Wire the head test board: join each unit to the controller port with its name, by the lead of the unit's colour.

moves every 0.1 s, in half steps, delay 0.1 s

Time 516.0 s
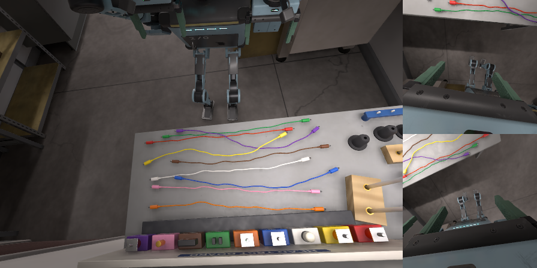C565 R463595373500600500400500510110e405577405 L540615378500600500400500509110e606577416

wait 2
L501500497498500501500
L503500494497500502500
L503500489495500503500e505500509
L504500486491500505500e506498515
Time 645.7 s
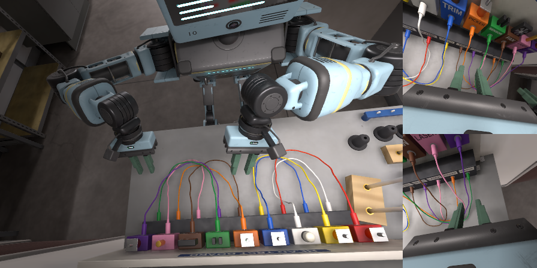C565 R442639286503586449400501495027e378615352 L513627280478583449404471495027e595600330

R499476519 L514494520
hold
hold
hold
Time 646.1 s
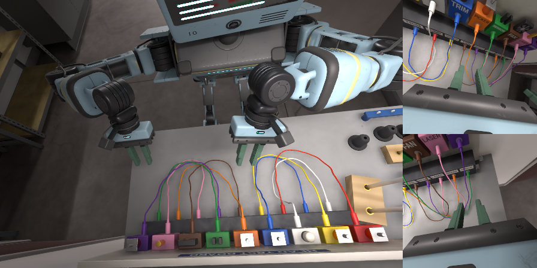C565 R441635289503586449400501495027e377614353 L516626284478583449404472495027e600599332

hold
hold
hold
hold
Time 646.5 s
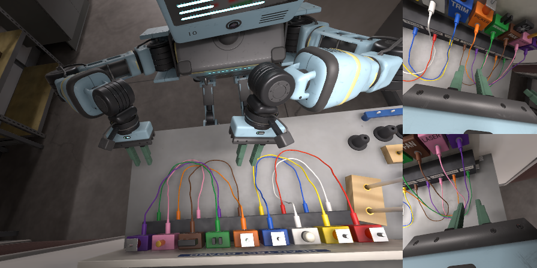C565 R441635289503586449400501495027e377614353 L516626284478583449404472495027e600599332

hold
hold
hold
hold
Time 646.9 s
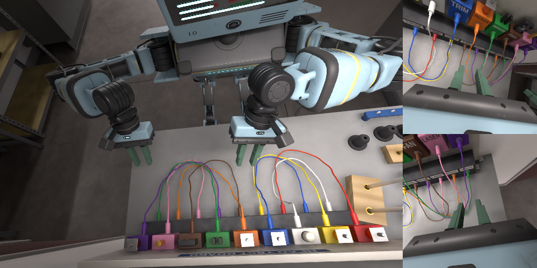C565 R441635289503586449400501495027e377614353 L516626284478583449404472495027e600599332

done
